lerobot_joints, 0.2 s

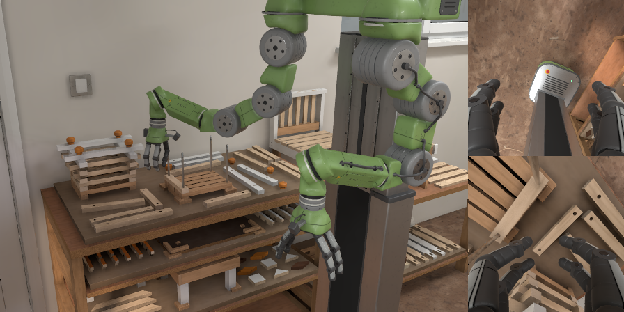R joints 60 10 37 57 139 127 33, 341 -618 158, 8 0 -100, 73 68 5, 37, tips 18 -26 146, 18 26 147, -18 26 147, -18 -26 147. L joints -2 -55 49 112 130 134 -118, 265 190 153, 0 0 -100, 35 -94 0, 126, tips 18 74 147, 18 -74 147, -18 -74 147, -18 74 147. Torso joints 817. Base. Camera 931 962 770, -48 -81 -33, -86 50 1
{"right_j1.pos": 60.1, "right_j2.pos": 10.3, "right_j3.pos": 36.8, "right_j4.pos": 57.0, "right_j5.pos": 138.7, "right_j6.pos": 127.1, "right_j7.pos": 32.6, "right_grip.pos": 29, "right_thumb_x.pos": 18.5, "right_thumb_y.pos": -26.4, "right_thumb_z.pos": 146.5, "right_index_x.pos": 18.4, "right_index_y.pos": 26.4, "right_index_z.pos": 146.6, "right_middle_x.pos": -18.4, "right_middle_y.pos": 26.5, "right_middle_z.pos": 146.7, "right_ring_x.pos": -18.4, "right_ring_y.pos": -26.0, "right_ring_z.pos": 146.8, "left_j1.pos": -2.0, "left_j2.pos": -54.7, "left_j3.pos": 48.6, "left_j4.pos": 112.1, "left_j5.pos": 130.0, "left_j6.pos": 134.5, "left_j7.pos": -117.9, "left_grip.pos": 100, "left_thumb_x.pos": 18.4, "left_thumb_y.pos": 74.0, "left_thumb_z.pos": 146.6, "left_index_x.pos": 18.4, "left_index_y.pos": -74.1, "left_index_z.pos": 146.5, "left_middle_x.pos": -18.4, "left_middle_y.pos": -74.1, "left_middle_z.pos": 146.5, "left_ring_x.pos": -18.4, "left_ring_y.pos": 74.1, "left_ring_z.pos": 146.5, "t1.pos": 816.7, "forward.pos": 0.0, "left.pos": 0.0, "turn_left.pos": 0.0}

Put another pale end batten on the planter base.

{"right_j1.pos": 59.6, "right_j2.pos": 10.6, "right_j3.pos": 33.9, "right_j4.pos": 58.7, "right_j5.pos": 140.6, "right_j6.pos": 125.0, "right_j7.pos": 44.1, "right_grip.pos": 29, "right_thumb_x.pos": 18.5, "right_thumb_y.pos": -26.4, "right_thumb_z.pos": 146.4, "right_index_x.pos": 18.4, "right_index_y.pos": 26.3, "right_index_z.pos": 146.5, "right_middle_x.pos": -18.4, "right_middle_y.pos": 26.3, "right_middle_z.pos": 146.6, "right_ring_x.pos": -18.4, "right_ring_y.pos": -25.2, "right_ring_z.pos": 146.7, "left_j1.pos": -2.0, "left_j2.pos": -54.7, "left_j3.pos": 48.6, "left_j4.pos": 112.1, "left_j5.pos": 130.0, "left_j6.pos": 134.5, "left_j7.pos": -117.8, "left_grip.pos": 100, "left_thumb_x.pos": 18.4, "left_thumb_y.pos": 74.0, "left_thumb_z.pos": 146.6, "left_index_x.pos": 18.4, "left_index_y.pos": -74.1, "left_index_z.pos": 146.5, "left_middle_x.pos": -18.4, "left_middle_y.pos": -74.1, "left_middle_z.pos": 146.5, "left_ring_x.pos": -18.4, "left_ring_y.pos": 74.1, "left_ring_z.pos": 146.5, "t1.pos": 816.7, "forward.pos": 0.0, "left.pos": 0.0, "turn_left.pos": 0.0}
